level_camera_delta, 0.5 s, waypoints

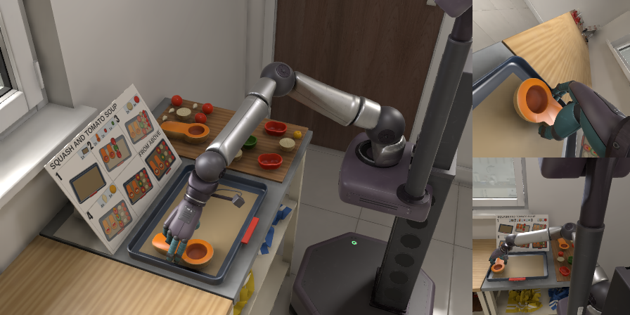R -133 1045 912, -24 97 10, -37 0 -93, 62, tips 15 8 125, 24 86 125, 7 85 125, -10 41 61, -22 40 54. Base. Camera 1080, 1 63 78, 100 -1 0

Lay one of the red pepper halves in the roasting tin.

R507434556499500497501t500500500i500500500m500500500r500498504l500499504 B500500500
